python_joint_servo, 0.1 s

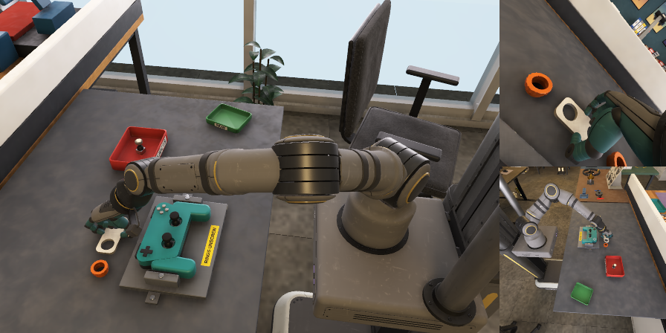R joints 132 -56 125 91 77 28 -40, 610 84 878, 0 0 -100, 100 -1 0, 23, tips 13 15 90, 14 63 91, 6 37 57. Torso joints 546. Base. Camera 263 524 1560, 8 -71 -70, -99 -13 1
arm.servo_j([2.303, -0.973, 2.184, 1.590, 1.346, 0.495, -0.703])
arm.gripper.move(0.023)
arm.move_thumb(0.013, 0.015, 0.090)
arm.move_index(0.014, 0.063, 0.091)
arm.move_middle(0.006, 0.037, 0.057)
torso.move(0.546)
base.move(0.000, 0.000, 0.000)

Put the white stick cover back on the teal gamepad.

arm.servo_j([2.293, -0.964, 2.165, 1.590, 1.327, 0.510, -0.685])
arm.gripper.move(0.008)
arm.move_thumb(0.013, 0.018, 0.090)
arm.move_index(0.014, 0.058, 0.090)
arm.move_middle(0.006, 0.037, 0.056)
